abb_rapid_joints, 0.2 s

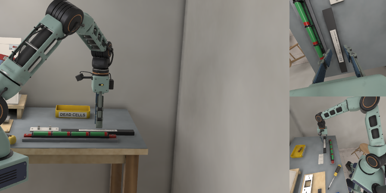R joints 30 37 43 92 -27 63 -114, 555 -2 55, 0 0 -100, 72 69 0, 48. Torso joints 222. Base. Camera -875 -1145 566, 82 53 -22, 56 -83 6
MoveAbsJ [30.2,36.9,43.1,91.6,-27.5,62.7,-113.7], vmax, fine, tool0;
g_MoveTo 48.2;
Set_torso [222.1];
Set_base [0.0,0.0,0.0];

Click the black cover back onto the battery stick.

MoveAbsJ [30.1,37.3,42.9,91.8,-27.7,62.2,-113.5], vmax, fine, tool0;
Set_base [-0.2,0.0,0.0];
